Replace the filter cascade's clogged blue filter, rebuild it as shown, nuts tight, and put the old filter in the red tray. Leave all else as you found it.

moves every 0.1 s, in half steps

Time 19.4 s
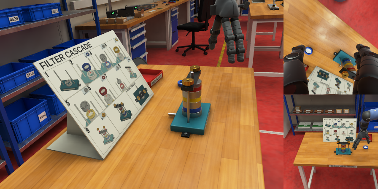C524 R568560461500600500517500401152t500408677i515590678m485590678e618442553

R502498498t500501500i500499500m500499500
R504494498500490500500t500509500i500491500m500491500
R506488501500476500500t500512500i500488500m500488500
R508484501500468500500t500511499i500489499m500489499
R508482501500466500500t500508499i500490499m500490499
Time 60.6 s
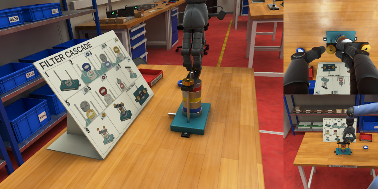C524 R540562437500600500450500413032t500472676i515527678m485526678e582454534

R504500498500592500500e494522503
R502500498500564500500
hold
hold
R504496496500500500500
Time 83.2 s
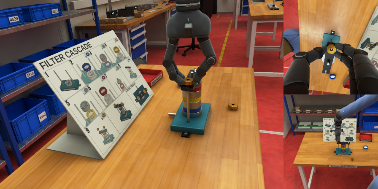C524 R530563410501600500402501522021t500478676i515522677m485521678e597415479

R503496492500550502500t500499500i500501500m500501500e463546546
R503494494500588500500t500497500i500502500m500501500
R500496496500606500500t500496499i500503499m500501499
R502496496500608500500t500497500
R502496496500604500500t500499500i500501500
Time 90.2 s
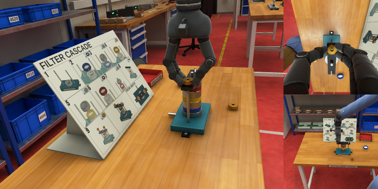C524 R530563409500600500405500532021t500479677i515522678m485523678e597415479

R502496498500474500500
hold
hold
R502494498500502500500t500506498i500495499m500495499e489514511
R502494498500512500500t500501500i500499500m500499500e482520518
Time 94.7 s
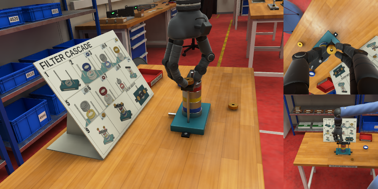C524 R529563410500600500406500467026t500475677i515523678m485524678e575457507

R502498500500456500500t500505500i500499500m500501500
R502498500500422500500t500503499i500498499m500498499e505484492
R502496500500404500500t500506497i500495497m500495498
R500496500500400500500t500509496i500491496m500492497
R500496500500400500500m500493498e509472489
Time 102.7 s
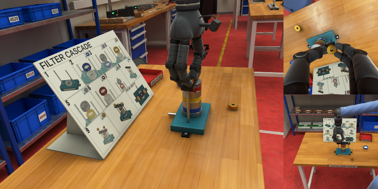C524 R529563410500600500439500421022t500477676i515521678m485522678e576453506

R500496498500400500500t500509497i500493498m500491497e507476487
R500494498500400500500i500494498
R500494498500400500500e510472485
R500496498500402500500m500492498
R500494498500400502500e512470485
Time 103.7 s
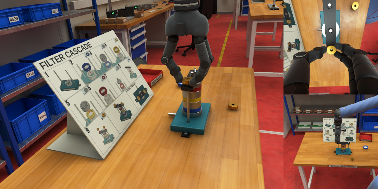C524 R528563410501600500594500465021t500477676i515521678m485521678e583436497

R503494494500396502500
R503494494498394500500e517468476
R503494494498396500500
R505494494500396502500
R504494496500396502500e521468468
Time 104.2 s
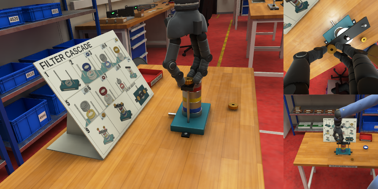C524 R528563409500600500582500557021t500478676i515522678m485521679e588427491

R504494496500394500500
R504494496500392500500
R502494496500390500500e522470462
R502494498500390500500i500491497
R504494498500396500500
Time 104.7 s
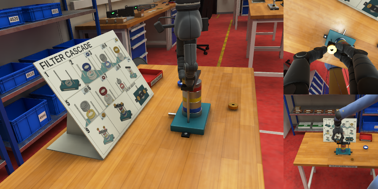C524 R529563409500600500495500600021t500478676i515523678m485521679e595417481

R502494498498402500500e510492483
R502494498498404500500e500502498
R502494498498404500500e496506504
R502494498500406500500e494506501
R502494496500406502500e494506501
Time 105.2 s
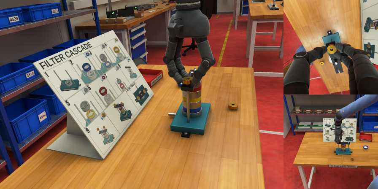C524 R530563410501600500419501558021t500478676i515522678m485521679e597415479

R502494496500414502500e496506502
R502494496500448500500
R503494494500482500500
hold
hold
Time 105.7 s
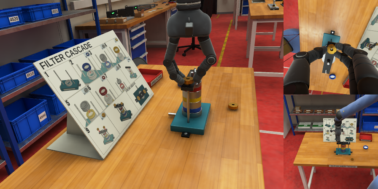C524 R530563410500600500402500521021t500478676i515522678m485521679e597414479

R502496498500500500500
hold
hold
hold
R502498498500500500500
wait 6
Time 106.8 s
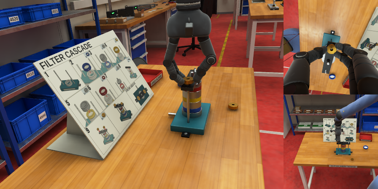C524 R530563410500600500402500520021t500478676i515522678m485520679e597414479

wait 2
R502494496500504500500t500504499i500496499m500496499e489512505
R503492492500516500500t500501500i500499500m500499500e480522520
R503494492500552500500t500499500i500501500m500501500e463546544
R501494494500588502500t500497500i500503500m500502500e459554550
R500494496500604500500t500496500i500504500m500502499
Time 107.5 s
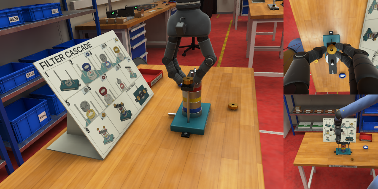C524 R529562409500600500416500554025t500476677i515523678m485524679e592421487

R502494496500606500500t500496500i500504500m500502499
R502496496502606500500t500498500i500502500m500502499
R500498498502604500500
R500498498500604500500m500502500e478538518
R500498500500604500500
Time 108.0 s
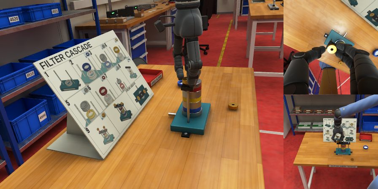C524 R529562409500600500498500600032t500473677i515527678m485526678e586431495

R500496498502604500500t500499500
R502498500502604500500
R500498500500604500500
R502498500500604500500e481540512
R502498500502602500500
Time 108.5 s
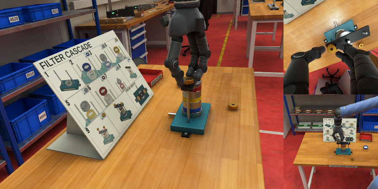C524 R528562410500600500581500558033t500472677i515527678m485527678e581441501

R502498498502600500500
R502500500500600500500e485536510
R502498502500600500500
R504496500502600500500
R504498500502600500500
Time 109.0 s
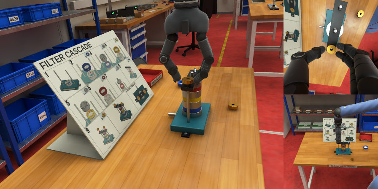C524 R528562410500600500598500478033t500472677i515527678m485527678e577449504

R504498498500600500500e488532503
R504500500500600500500
R504498500500598500500
R504500500502600500500e490530503
R504500498502600500500
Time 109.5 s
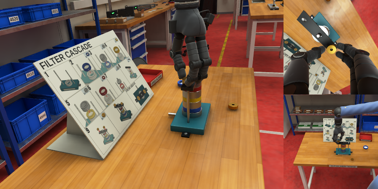C524 R528562410500600500541500409033t500472677i515527678m485527678e575457507

R506500497500596500500
R506502499500592500500e492528501
R504498498500588500500e498508498
R504498496500588500500e501496494
R506498497500586500500e499500494
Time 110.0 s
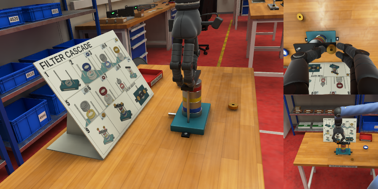C524 R529562410500600500449500414033t500472677i515527678m485527678e574460508

R504498496500568500500
R502498498500534500500
hold
hold
R504498498
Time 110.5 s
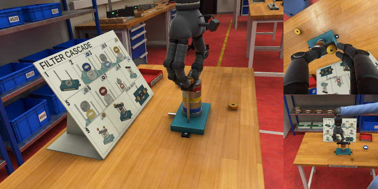C524 R529563410500600500425500433033t500472677i515527678m485527678e574461508

hold
hold
R504498498
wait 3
R502496498500498500500t500505500i500494500m500494500e501494494
R502496498500496500500e503486492
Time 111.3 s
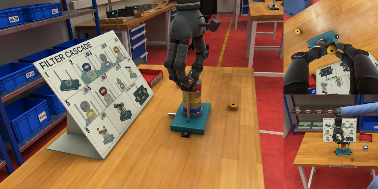C524 R529563410501600500426500432028t500474677i515524678m485525679e574460508

R502496498500496500500t500505500i500494500m500494500e503490494
R502496500500490500500t500505500i500495500m500499499
R502496500500456500500t500502499i500498499m500496498
R502496500500420502500t500505498i500496498m500494498
R500498500500404502500t500507497i500494497m500492498e507474489
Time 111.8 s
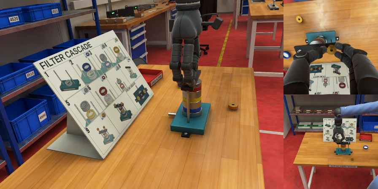C524 R529563410500600500460500408022t500477676i515521678m485523678e575457507

R500496500500402500500t500508497i500493497
R500496498500400500500t500509497i500492498m500493498
R500496498500400500500m500493498
R500496498500400500500i500493498e510472485
R500496498500400500500
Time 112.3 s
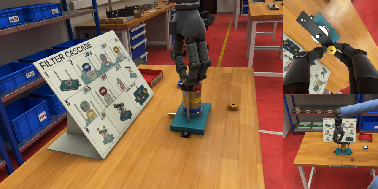C524 R529563411500600500549500413021t500477676i515520678m485522678e577449504

R500496496500400500500
R500496496500402502500e510474483
R500496496500400502500
R503496494500398500500
R503496494500398500500e512470477
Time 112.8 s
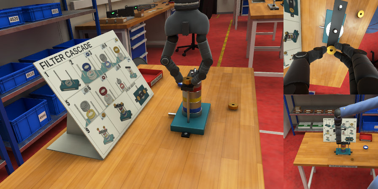C524 R528563410500600500599500487021t500477676i515520678m485521678e581441500

R503496494500396500500
R503494494500394500500
R505494494498396500500e517468476
R505496494498396500500
R507494495500396502500
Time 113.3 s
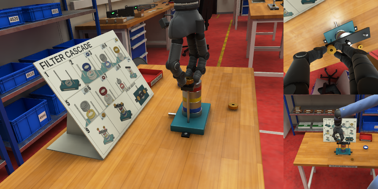C524 R528563410500600500566500575021t500477676i515520678m485521678e586431494

R507494495500396502500
R507494495498394500500e519468470
R507494495498392500500
R508494497500392500500
R508494497500392500500
